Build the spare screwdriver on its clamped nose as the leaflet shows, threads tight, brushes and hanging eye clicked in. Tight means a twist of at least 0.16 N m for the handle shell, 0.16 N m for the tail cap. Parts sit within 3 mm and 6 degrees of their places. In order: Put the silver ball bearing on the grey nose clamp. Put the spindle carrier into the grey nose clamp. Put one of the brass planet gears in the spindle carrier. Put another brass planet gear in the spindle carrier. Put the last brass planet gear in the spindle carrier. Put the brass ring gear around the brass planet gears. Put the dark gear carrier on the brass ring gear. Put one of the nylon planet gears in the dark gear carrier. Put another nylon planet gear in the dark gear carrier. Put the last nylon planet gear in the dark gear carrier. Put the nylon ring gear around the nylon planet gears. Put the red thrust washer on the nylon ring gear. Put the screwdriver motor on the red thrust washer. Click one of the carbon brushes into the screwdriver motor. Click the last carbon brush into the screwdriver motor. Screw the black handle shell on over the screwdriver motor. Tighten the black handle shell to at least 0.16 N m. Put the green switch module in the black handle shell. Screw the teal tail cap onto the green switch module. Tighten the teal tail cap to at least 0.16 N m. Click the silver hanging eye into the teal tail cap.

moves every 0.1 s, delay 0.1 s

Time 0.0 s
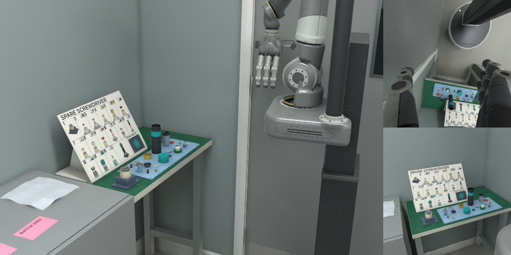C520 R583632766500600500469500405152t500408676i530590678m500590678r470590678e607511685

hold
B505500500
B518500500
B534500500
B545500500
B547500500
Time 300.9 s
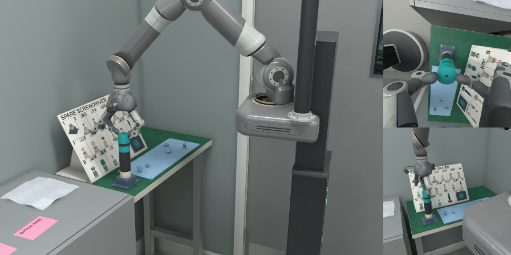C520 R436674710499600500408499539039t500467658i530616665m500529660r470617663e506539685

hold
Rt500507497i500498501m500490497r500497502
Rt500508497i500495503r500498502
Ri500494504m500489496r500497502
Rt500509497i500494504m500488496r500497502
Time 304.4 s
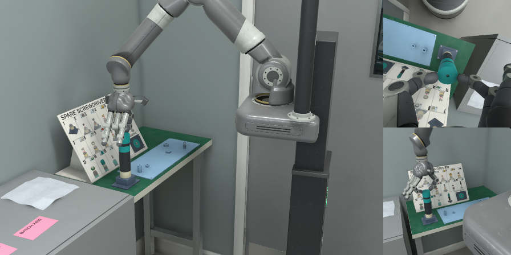C520 R436674710500600500476500403039t500468658i530624657m500531660r470621661e508538702

Ri500495505
R501500500500501500500t500503499r500498502
R501500500500508500500i500499501r500497503
R500501500500515500500r500497502
R500501500500512500500r500499500
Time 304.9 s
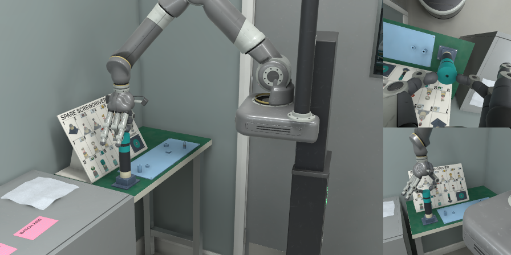C520 R436674710500600499468500405038t500468658i530620661m500529660r470620661e508538702

Rt500504498i500499500m500494498r500499500
Rt500505498i500499501r500497502
Ri500499501m500493498r500496503
Rt500506498i500496503m500492498r500496503
Ri500498502m500491497r500497503
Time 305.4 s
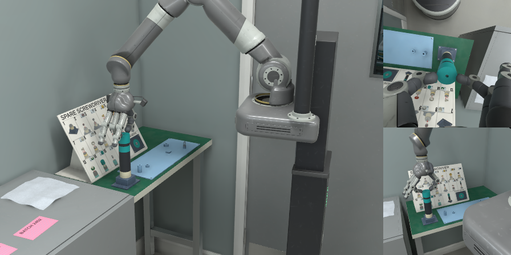C520 R436674710500600499462499408039t500468658i530619662m500529660r470616664e508538701

hold
Rt500507497i500498501m500489496r500497502
Rt500508497i500498501r500498501
Ri500497502m500488496
Rt500509496i500495503m500487495r500498501
R500501501500501500500i500494504m500486495r500497502
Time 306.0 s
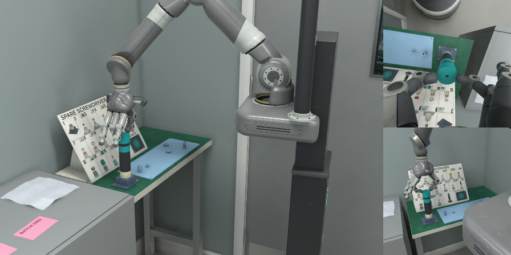C520 R436674710500600499462499408039t500468658i530615665m500529660r470612667e508538701

R500501501500506500500t500510496i500494504r500496502
R500501500500513500500m500485494r500497502
R500501500500516499500t500511496i500497502m500484494r500497502
R500501501500516499500t500511495i500497502m500483493
R499502501500516500500t500512495m500482493r500497502
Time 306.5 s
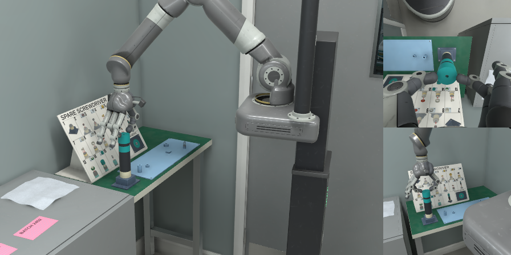C520 R436674710501600499447500415039t500468658i530607670m500530660r470607670e508538700

R499502501500516500500
R500501500501511500500t500513495i500497501m500481492r500497501
hold
R500501500500501500500t500513494i500497501m500480491r500498501
hold
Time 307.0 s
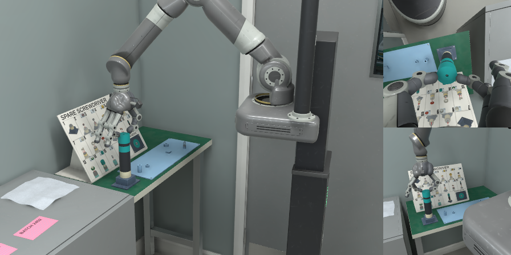C520 R436674710500600500433500426038t500468658i530603672m500529660r470603672e507538697

Rt500514493i500498501m500478490r500498502
hold
Rt500515493i500497502m500477489r500497502
hold
Rt500516492i500497502m500476488
hold
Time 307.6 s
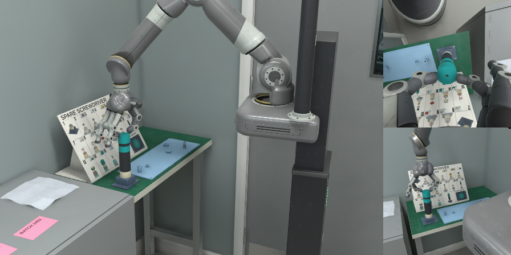C520 R436674710500600500433500426038t500468658i530599674m500529660r470600674e507538698

Rt500517492i500497501m500474488r500498501
R500501500500501500500
R500501500500506500500
R500502500500513500500i500499501m500474487r500498501
R501502500500516500500
R501502500500516500500
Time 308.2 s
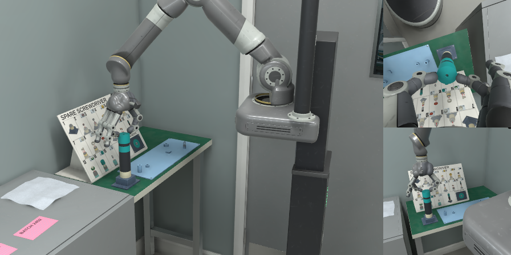C520 R436674710500600500427500432038t500468658i530596675m500529660r470598675e507538697

R500502501500517500500
R500502500500517499500
R500502500500512499500
hold
hold
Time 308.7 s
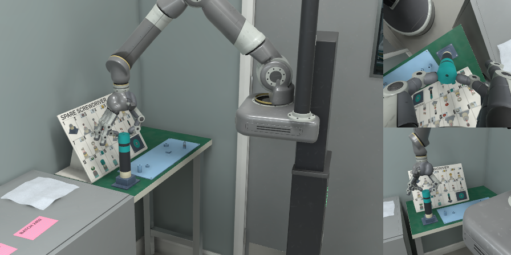C520 R436674710500600500412500452038t500468659i530595676m500529660r470597676e507538694

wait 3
Rt500509496m500486495
Rt500499500m500499500
Rt500498500m500501500
R501502501500502500500t500497500m500503500
Rt500496500m500505500
R500501500t500495500m500505501
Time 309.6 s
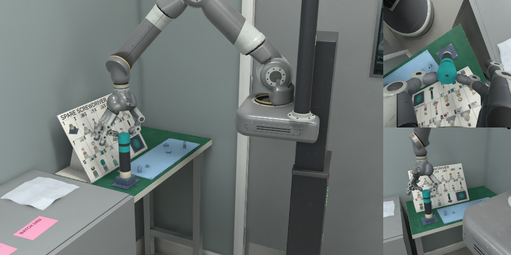C520 R436674710500600500411500454041t500466659i530595676m500530660r470597676e507538694

Rm500504501
Rt500498500i500510495m500501500r500509495
Rt500500499i500517491r500516490
Ri500517490r500520487
Rt500501500i500514490r500516489
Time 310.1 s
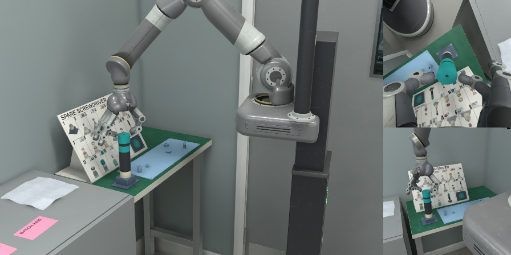C520 R436674710500600500411500454049t500462659i530601674m500535660r470601673e507538694

Rt500501500i500511492r500512491
Ri500510491r500507494
R501495501i500507494r500504496
R501486502
R507483511500503501500t500508500i500503498m500492500r500502499
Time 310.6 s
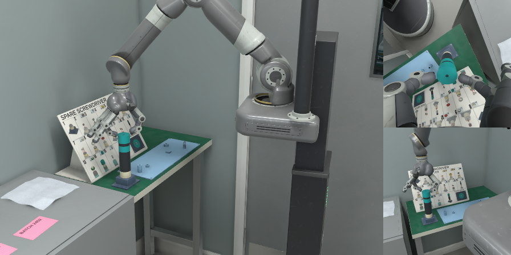C520 R436673710500600500411500454048t500463658i530622659m500534660r470623658e507538694

R517488526499509501500t500511500m500488500
R526500540499513500500t500510500m500488500
R529511548500514500500t500505500m500496500
R531519549500515501500t500503498i500498502m500495497r500497502
R531521548500515501500t500499500i500499500m500497500r500499500
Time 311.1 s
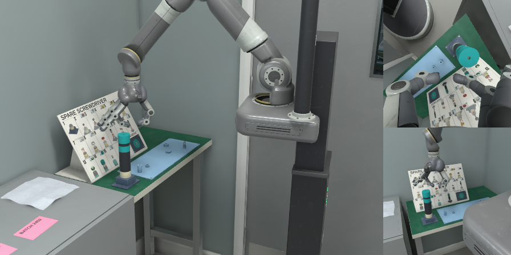C520 R446671726499600499405499470026t500473658i530625657m500523660r470625657e513533700

R532521549500515500500t500502500m500496501r500501499e499506522
R532521549500515500500t500503500i500501499e499507523
R531521548500515501500t500505500e500508527
R532520549500515501500t500505500m500499500
R532520549500515501500t500505498i500502498m500491496r500497503
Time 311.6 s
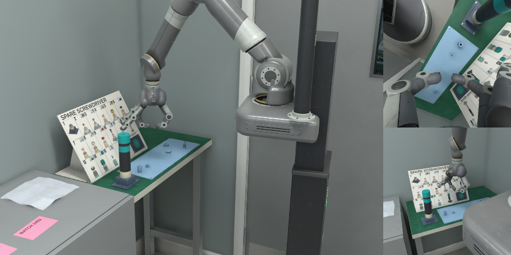C520 R461681750498600499400498496020t500475658i530621661m500519660r470625656e513537714

R531520549501515501500t500502500i500503497m500499500r500500501
R531521548501515501500t500503498i500501499m500494497r500497502
R531521548501515501500t500500501i500505496m500504502r500501499
R531520549501515501500r500502498
R530520548501514501500i500503497r500503497
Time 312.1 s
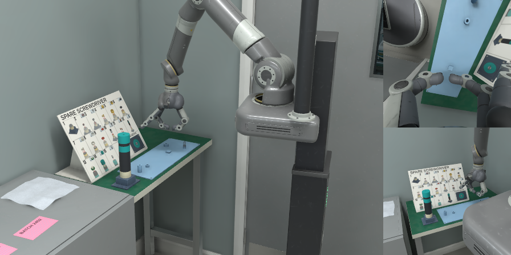C520 R481694780496600501404496528010t500480657i530622660m500514658r470621661e515544732

R527525542501513501500r500504496
R522532533501510500500m500501500r500504496
R514532521501506500500
R505526509
R501517501
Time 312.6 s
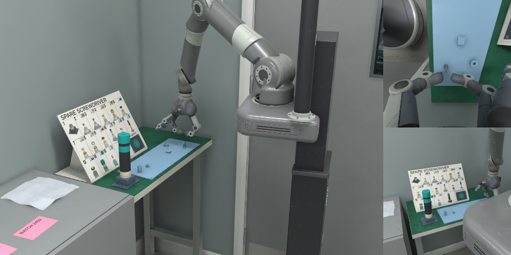C520 R493708800496600502412496546015t500480658i530624657m500518660r470621660e517557749

R500508500
R500503500500501500500
hold
hold
hold
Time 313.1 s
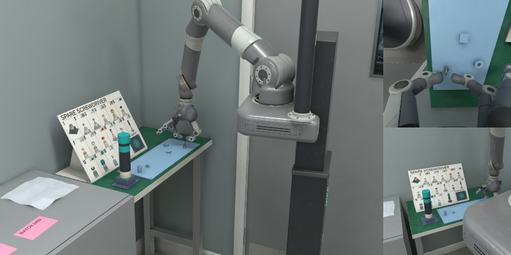C520 R494714801496600502412495548015t500480658i530624657m500518660r470621660e517561752

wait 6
R500508500500498500500
R500515500
R500518500500499500500e497513506
R500515499e497511504
R500508499e499506503
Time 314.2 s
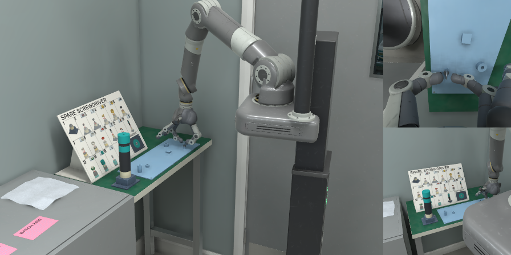C520 R494719801496600502412495546015t500480658i530624657m500518660r470621660e516565754

Re500501501
R500500500
Rt500505500m500496500r500503497
Rm500495500
Rt500505500m500495500
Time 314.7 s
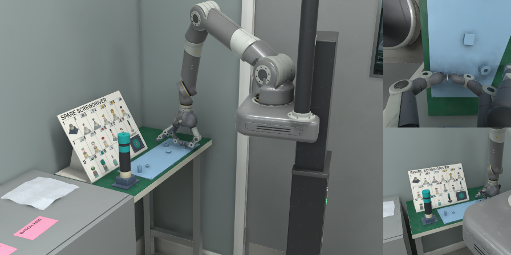C520 R494722801496600502411495546014t500481658i530624657m500518660r470621660e516567754

Rt500504500m500495500
Rt500500499m500498499
Rt500501498i500497503m500495497r500502498
Ri500493506m500495496r500499501
Rt500503498i500493506m500495497r500497502
Ri500493506m500495498r500497502
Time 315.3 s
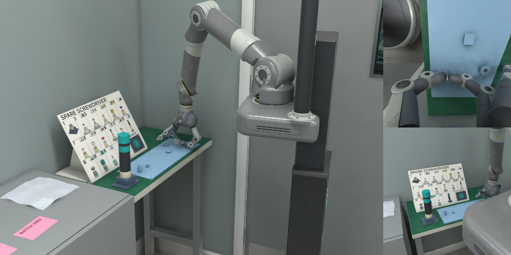C520 R494722801496600502411495546007t500483658i530622659m500513660r470619662e516567754

Rt500504498i500492506m500494498r500496503
Ri500493505m500494497r500492506
Rt500505498i500494504m500493497
R500499500i500493504r500492505
R500497500i500492505r500495503
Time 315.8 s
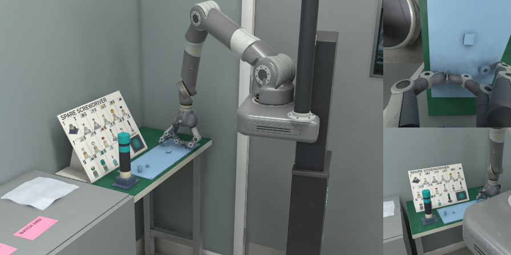C520 R494722801496600502411495546007t500483658i530611668m500513660r470611668e516567754

R500492500i500492505r500495503
R499486499i500493504r500495503
R496476494
R491468485
R483467472i500498501r500498501
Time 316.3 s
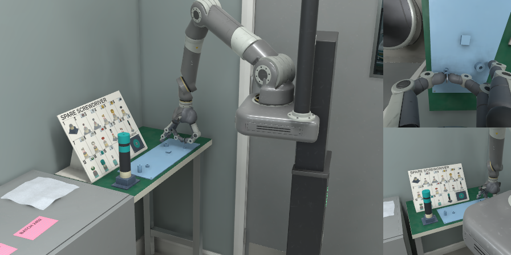C520 R493715800495600502411495546006t500484658i530600674m500513660r470603673e516561751

R475472461
R471475456
R471476455i500498501r500498501e487480458
R472476455e489482458
R471477455500499500500e492483459
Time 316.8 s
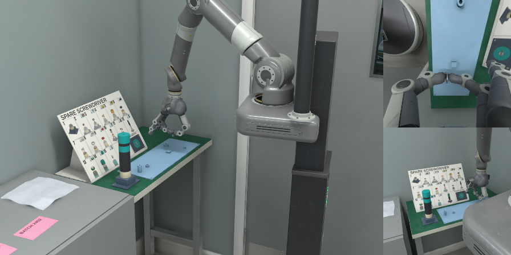C520 R480699780495600503412495546006t500484658i530598675m500513660r470601674e512547732

R471477456e494484460
R471476455e496486460
R472476455
R471476455
R471476456
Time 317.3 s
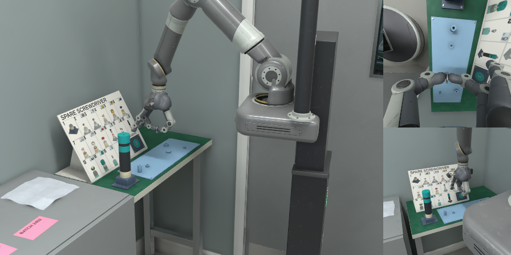C520 R466687757495600503411494546006t500484658i530597676m500513660r470599675e509538709

R471477456
R471477455
R472476456
R471476456
R472478456
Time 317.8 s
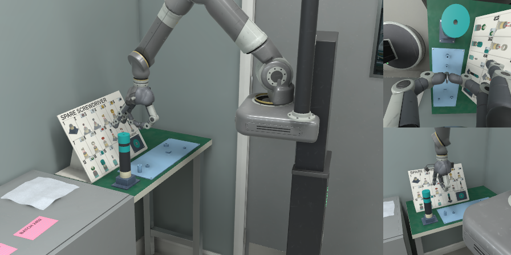C520 R449673730495600503411494546006t500484658i530597676m500513660r470599675e511534691

R474485459
R477494465
R486505480
R495511493
R500509500
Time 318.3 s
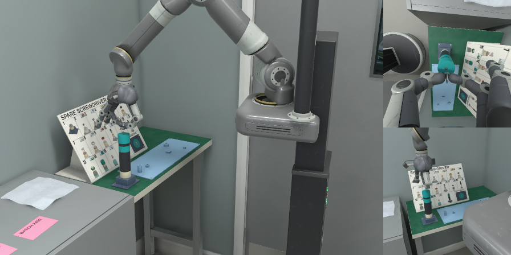C520 R436666711495600503411495546006t500484658i530597676m500513660r470599675e510535680

R501505501
R500502500
hold
hold
hold
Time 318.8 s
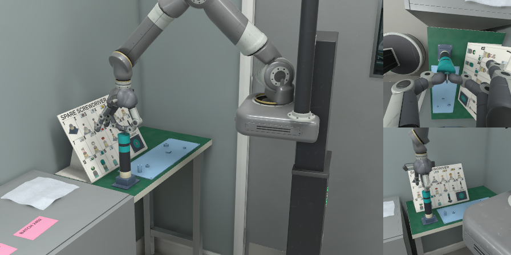C520 R436670710495600503411495546006t500484658i530597676m500513660r470599675e509536681

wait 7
R501501499500499500500
R501502499
R500503500
R500503500
R500502500
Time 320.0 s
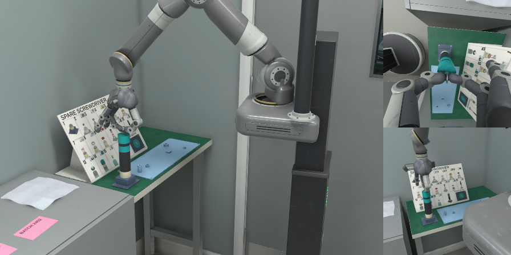C520 R436671710495600503411494545006t500484658i530597676m500513660r470599675e509536681

R500502500
hold
R500501500
hold
hold
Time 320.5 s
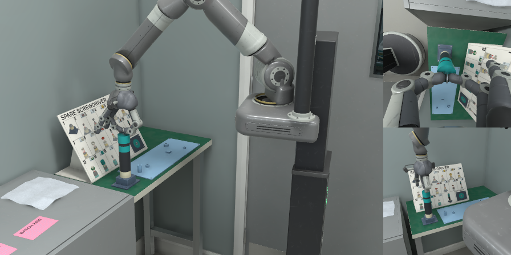C520 R436672710495600503411494545006t500484658i530597676m500513660r470599675e508537681

R500502500t500506496i500501499m500491495r500500499
R500504500t500511493i500503498m500483489r500502498
R500507500t500517489i500502498m500474482r500501499
R500509500i500499500r500498501
R500512500500500499500i500497501m500473482r500496502
R500514500r500496502
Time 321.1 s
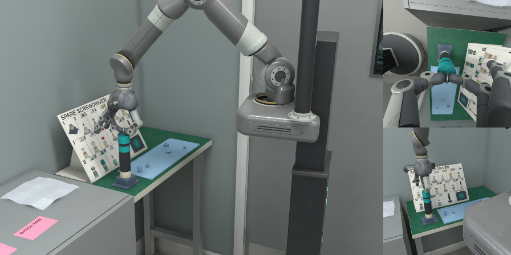C520 R436672710495600503411494545007t500484657i530599674m500514660r470600674e508537681

R501515500i500497501r500497501e493508497
R500515500
hold
R500514500
R500510500
R500505500
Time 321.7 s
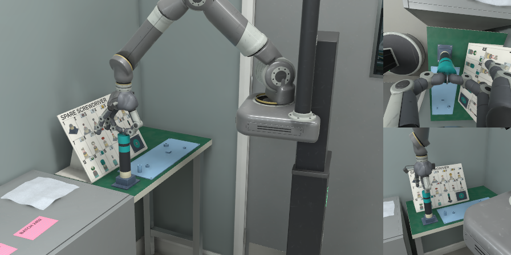C520 R436673710495600503411494545007t500483656i530595676m500514659r470595676e507538680

R500502500
R501499500
R500497500
R500497500
R500497500
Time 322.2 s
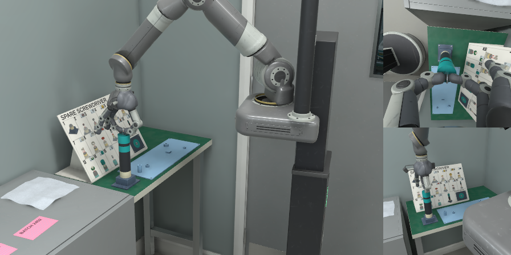C520 R436672710496600503411495545006t500484658i530595676m500513660r470595676e508538680

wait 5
Rt500509494m500485491
Rt500500499m500499500
Rt500498500m500501500
Rt500497500m500503500
Rt500496500m500505500
Rt500496500i500512494m500505500r500512494
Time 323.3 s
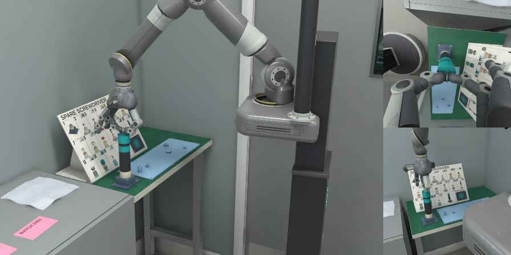C520 R436671710496600503411495545008t500483658i530595676m500514661r470595676e508537680

Rt500498500i500516491r500517491
Ri500521488m500501499r500517490
Ri500514491r500515489
Ri500511492r500513490
Ri500508493
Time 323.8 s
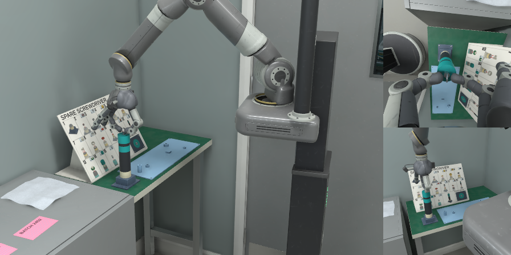C520 R436671710496600503411495545015t500479658i530614665m500518660r470612667e508537680

hold
Ri500504497r500503498
hold
Rr500501499
R500495500
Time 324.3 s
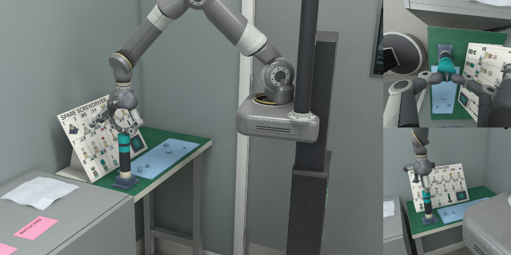C520 R436671710496600503411495545015t500479658i530624657m500518660r470624657e508537680

R500485500
R506472499t500492500m500508500
R515462498t500484500m500517500
R529465496m500515500
R544478493
